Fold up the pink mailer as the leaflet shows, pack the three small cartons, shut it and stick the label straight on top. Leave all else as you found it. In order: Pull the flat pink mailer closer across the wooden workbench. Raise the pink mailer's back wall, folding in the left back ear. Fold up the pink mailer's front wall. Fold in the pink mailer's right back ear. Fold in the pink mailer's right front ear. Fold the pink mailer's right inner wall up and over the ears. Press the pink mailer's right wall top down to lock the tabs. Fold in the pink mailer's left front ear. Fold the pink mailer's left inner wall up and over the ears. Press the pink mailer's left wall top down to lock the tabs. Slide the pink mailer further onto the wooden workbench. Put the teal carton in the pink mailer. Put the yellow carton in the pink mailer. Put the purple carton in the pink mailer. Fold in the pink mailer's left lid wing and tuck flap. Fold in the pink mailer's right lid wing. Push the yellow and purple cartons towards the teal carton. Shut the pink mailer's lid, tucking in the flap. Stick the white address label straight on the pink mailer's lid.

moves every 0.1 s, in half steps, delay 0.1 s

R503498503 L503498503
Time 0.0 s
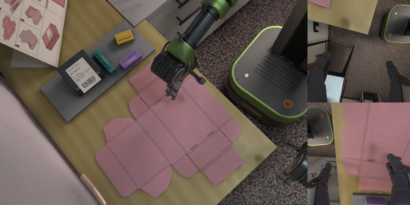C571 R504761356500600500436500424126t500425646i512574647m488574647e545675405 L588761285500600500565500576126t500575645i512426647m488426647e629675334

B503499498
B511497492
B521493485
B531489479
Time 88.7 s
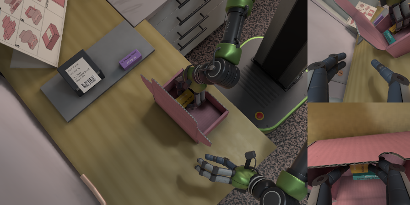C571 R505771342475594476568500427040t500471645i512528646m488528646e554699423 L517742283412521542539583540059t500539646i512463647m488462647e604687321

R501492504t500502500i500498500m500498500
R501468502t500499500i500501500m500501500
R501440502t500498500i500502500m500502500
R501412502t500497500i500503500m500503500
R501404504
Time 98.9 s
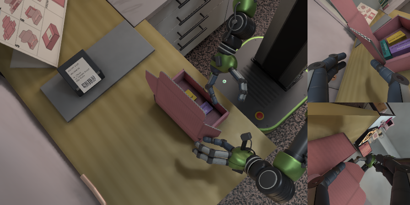C571 R537753335505520402586450494072t500459645i512548647m488547647e564700466 L517742297411521541541577548057t500537645i512463647m488462647e608693331

Rt500483499 L472502547521496492500t500505501
Rt500482499 L462482540511498496500t500506501
Rt500483498 L459456528498500501500t500505501
Rt500484498 L461430517481506507500t500503500
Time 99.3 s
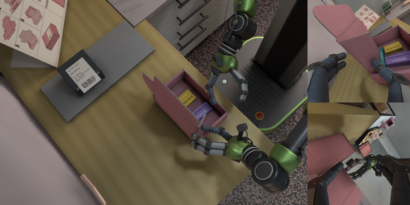C571 R537752334505521402587451494077t500454646i512548647m488547647e564700466 L514742304412521542544569558059t500539645i512463647m488462647e608694334

Rt500484498 L464420513466512513500
Rt500484498 L471422513450518521500t500497500i500502500m500502500
Rt500484498 L480434514440520529500t500490499i500506499m500506499
Rt500484498 L493458515438514540500t500482497i500511498m500511498
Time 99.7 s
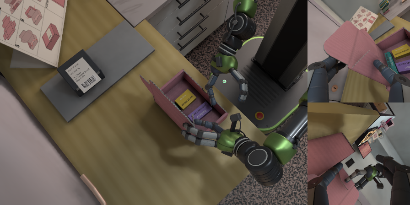C571 R537752334505520402587451494078t500453646i512548647m488547647e564700466 L508730307413523543542581542064t500544645i512463647m488462647e608695338

Rt500484498 L506480517442506549500t500480497i500512498m500512498
Rt500484497 L515502518446502554500t500489499i500504500m500505500
Rt500484497 L517512517447498558500t500491499i500506500m500504500
L516522513449498557500t500494500i500504500m500500501
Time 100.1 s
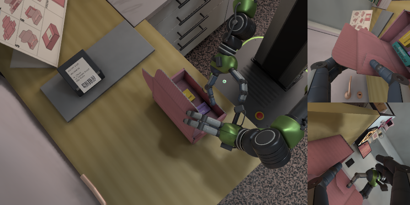C571 R537752334505520402587451494080t500451646i512548647m488547647e564700466 L508725310411517543524597511046t500535644i512470645m488473645e615699347

L514534510450496555500t500497500i500504499m500498500
Rt500488498 L510550505460496542500t500500501i500503500m500497501
L505560502473496529500t500503501i500503499m500497501
Rt500490498 L499562498488498513500i500502499m500497500
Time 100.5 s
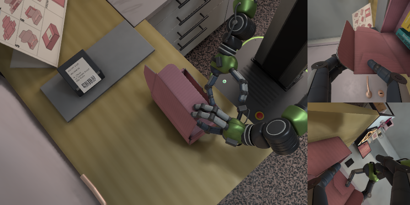C571 R537752334506520402587451495084t500447645i512548647m488547647e564700466 L512729314408498540489597480041t500528644i512468647m488472646e624701355

Rt500492499 L496554495499500498500t500506501m500498500
Rt500493499 L494540496504500494500i500507499
Rt500494499 Lt500504501m500504500
Rt500495499
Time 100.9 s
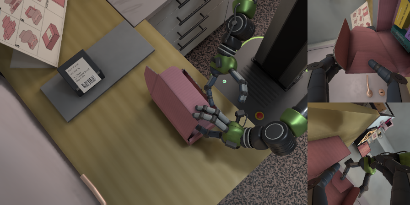C571 R537752333506519402587452496085t500446645i512548647m488547647e564700465 L512737313408496540486596476056t500532645i512455647m488461647e623701354

Rt500496499
Rt500496499 Lt500501500i500515499m500511499
Rt500497499 Lt500499500i500516499m500512499
Lm500513499
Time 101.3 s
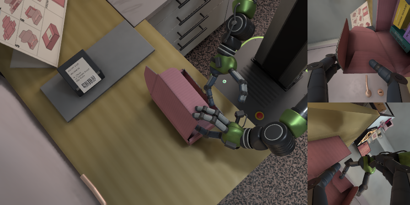C571 R537752333506519402587452496083t500447645i512548647m488547647e564700465 L512738313408496539486596477059t500533645i512455647m488458647e623701354

Rt500497500 L499502503504498492500
Rt500497500 L502488506507498489500
L500474506510500486500m500512499
Rt500496500 L498468505510502486500t500501500i500511499m500508499
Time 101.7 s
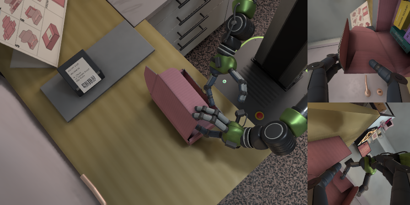C571 R536752334506520402587452496081t500450645i512548647m488547647e564700466 L512737313408498539488597478056t500533645i512458647m488461647e624701355

L493464503508508488500m500504500
L488464502505512492500
L479464501506518493500
L473466502505524496500
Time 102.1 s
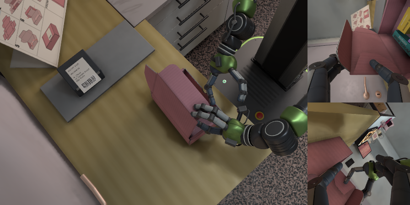C571 R537752334505520402587451495078t500453646i512548647m488547647e564700466 L511730314409502542495598483051t500535645i512464647m488469646e623701354

Rt500492499 L474476499504520499500t500500501i500503500
L483488500502512499500m500499500
hold
Lt500499500
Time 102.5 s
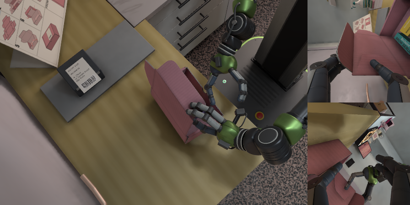C571 R537753334505520402587451494079t500452645i512548647m488547647e564700466 L508725314415503552495599486051t500536646i512466647m488469647e617700348

Rt500492500 L496500501
hold
R498520505 L491504499t500502500i500499500m500497500
R494520502t500492499 L486508497502502499500t500508500i500493500m500490500
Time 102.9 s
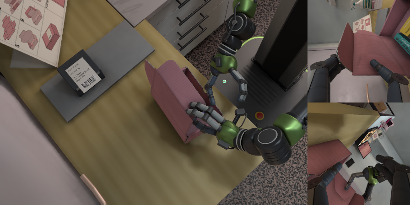C571 R537753334505520402587451494079t500451646i512548647m488547647e564700466 L508725314415503552495599486051t500536646i512466647m488468647e617700348

R492520501 L481510494504504499500t500513500i500486500m500484500
R491520499 L479510491505504496500t500513500i500486500m500485500
R491522499 L481510490507504495500t500511500i500488500m500491500
R491522499t500490499 L482506487507502495500t500508500
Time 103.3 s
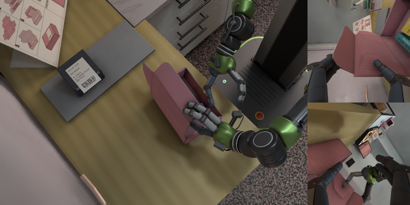C571 R535752334505520402587450494078t500453646i512548647m488547647e564700465 L506726314416504554496599488074t500546646i512455647m488455647e614699346

R494522502 L486504492i500498500
Rt500489499 L492502495i500499500
Lt500495500i500503500m500503500
Lt500486500i500508500m500509500
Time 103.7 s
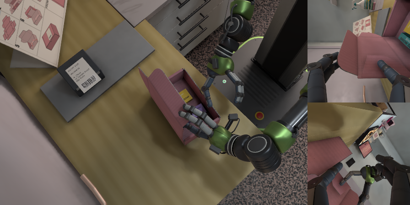C571 R534752333505520402587451494078t500453646i512548647m488547647e564700464 L503727312416504555498600491086t500554646i512449647m488451647e611697343

Rt500488498 Lt500479499i500514499m500514499
Li500512500
Lt500488498i500513499m500510499
Lt500494499i500511499m500507499
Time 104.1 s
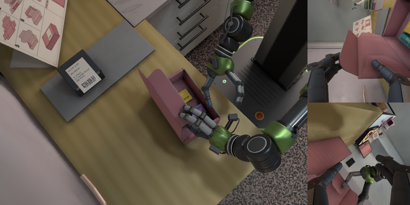C571 R534752332505520402587451495079t500451645i512548647m488547647e564701464 L503727312416504555498600491059t500537645i512456647m488463646e611697343

Lt500497500i500510499m500505500
Lm500503500
Rt500489499 Lt500500501
Lm500501501
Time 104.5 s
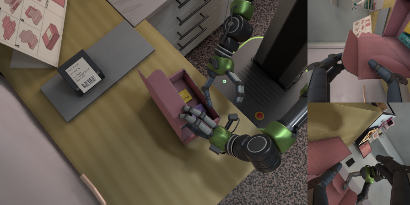C571 R534752332505520402587451495080t500451645i512548647m488547647e564701464 L503727312416504555498600491048t500531644i512461647m488470646e611697343

Lt500501501m500500501
Rt500489499 L503510501488500515500t500502501i500505500m500498501
L506520504477500530500t500505500i500502500m500495500
L506532504475500531500t500507500i500501500m500493500
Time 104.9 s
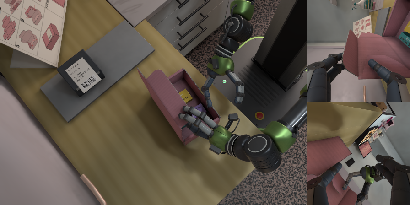C571 R534752332505520402587451495080t500451645i512548647m488547647e564701464 L503727312416503555496599489048t500532645i512462647m488470647e612697343

L503538501483500523500t500507500i500501500m500494500
L497542499t500506500m500496500
L497544499496498506500t500505500i500505499
L495542498499498498500i500508499
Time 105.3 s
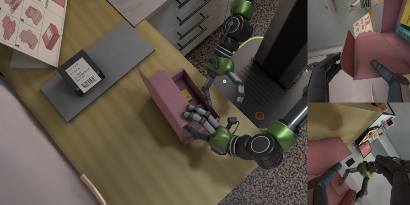C571 R534752332505520402587451495081t500450646i512548647m488547647e564701464 L504733313417496555481596478060t500537645i512457647m488463647e613698345

L495538498502500495500t500501501i500502500m500501500
L495528498t500495500i500503500m500506500
Lt500489499i500507500m500512499
Rt500491499 Lt500484497i500512499m500519498
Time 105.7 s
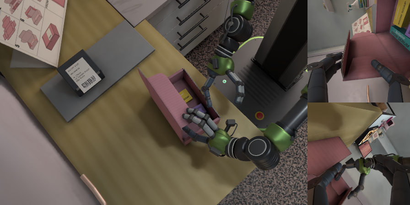C571 R534752332505520402587451495081t500450646i512548647m488547647e564701464 L504738312416496555482596479064t500538645i512457647m488458647e612697343

Lt500488498i500510499m500518498
Li500507499m500517498
Lt500501501i500502500m500513499
Lt500504501i500499500m500511499
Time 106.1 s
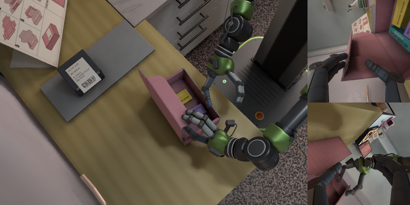C571 R534752332505520402587451495080t500450646i512548647m488547647e564701464 L504739312416497555482596479042t500523643i512466646m488462647e612697343

Lt500506501i500497500m500509499
Lt500506501
Li500497500m500508499
Lt500504501
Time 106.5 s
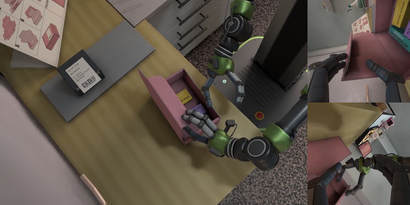C571 R534752332505520402587451495080t500450646i512548647m488547647e564701464 L504739312416497555482596479046t500526644i512465646m488462647e612697343

Lt500504501i500498500m500507499
hold
Rt500491499 Lt500504501i500498501
Lm500508500
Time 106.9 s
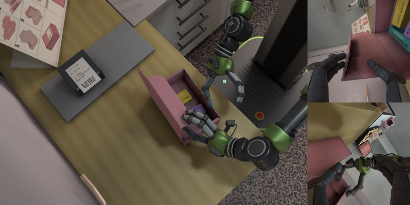C571 R534752332505520402587451495080t500450646i512548647m488547647e564701464 L504739312416497555482596479050t500529644i512463646m488461647e612697343

hold
hold
hold
Rt500499500i500496500m500496500 L507490508
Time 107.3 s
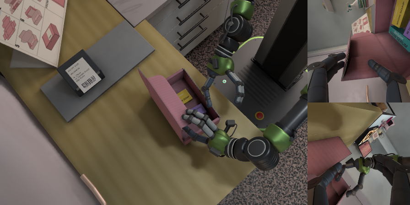C571 R534752332505520402587451495080t500450646i512548647m488547647e564701464 L504739312416497555482596479053t500530645i512461647m488460647e612697343

Rt500509500i500490500m500495500 L518476515t500506501i500498500m500505500
Rt500510500i500495500m500495500 L532468522t500512501i500494500m500497500
Rt500505500i500495500m500495500 L540468528t500516500i500491499m500491499
Rt500501500i500496500m500495500 L551472534500500500500t500514499m500490499
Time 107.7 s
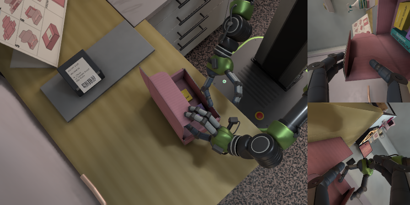C571 R534753333505520402587451494069t500458646i512542647m488544647e564701464 L506737314416497555483596479056t500534646i512460647m488461647e615699346

R504512505t500499500i500499500m500499500 L557478539t500511499i500495499
R496492512t500497500i500498500m500497500 L551490534t500507499i500497500m500497500
R484470527t500495501 L537500531t500504500
R463466554t500495501 L521510528t500501500i500500501
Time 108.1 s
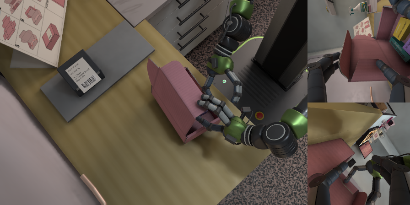C571 R534753334505521402586449494058t500465645i512539647m488540647e565700465 L516732320416498554483596478083t500552645i512451646m488452646e624701355

R445476582t500498500 L513512529t500497501i500501501
R441488594t500500499 L508512527i500502500
R447492586t500501500 L506510523
R452496571 L505510519
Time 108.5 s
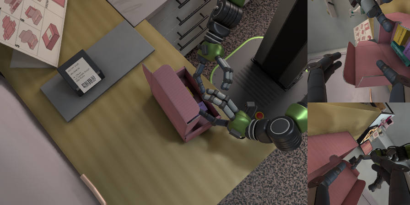C571 R525749346506521402585447494061t500460645i512538647m488538647e572698472 L519734325416497555483596479082t500551645i512451647m488452647e628702359

R453498564 L504510516
R454496560500502496500 L501510521498500501500
R454492555500502487500 L501510532492498501500
R452486550500504472500 L498510546484496502500
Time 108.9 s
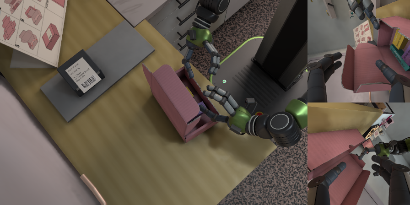C571 R517748358505521402584446493060t500461646i512538647m488538647e582696472 L519736328416497555483596479080t500550646i512452646m488452647e629702361

R450480544502506454500 L498510556475494503500
R446476539505510434500 L494510564466492506500
R440476535506512419500 L492512569460488506500
R434478529508514407500 L490514572453486507500
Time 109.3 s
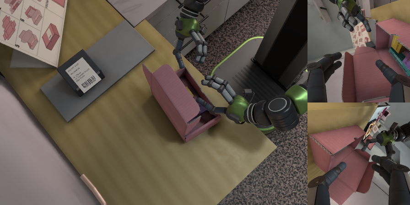C571 R507745366507520402568427490060t500461646i512538647m488538647e586697463 L518738337415503552482592465080t500550646i512452646m488452647e636702366

R430482524509514398500 L489516573452486507500
R429488520509514398500 L489516568452488507500
R432494517509512403500 L489516562454490509500
R436498511508510412500 L489518555458490507500
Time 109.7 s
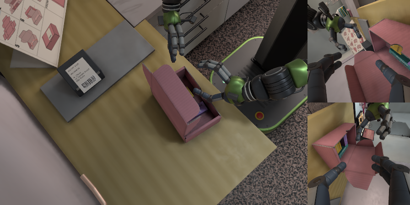C571 R495742371509519402514403482060t500461646i512538647m488538647e572701452 L516741349410514542483577439080t500550646i512452646m488452647e646701370

R441500507509508422500 L489518551462490508500
R444500504507506433500 L491518544466492506500
R446500499505504449500 L495518532474494505500
R443500489505500466500 L496518518482496504500
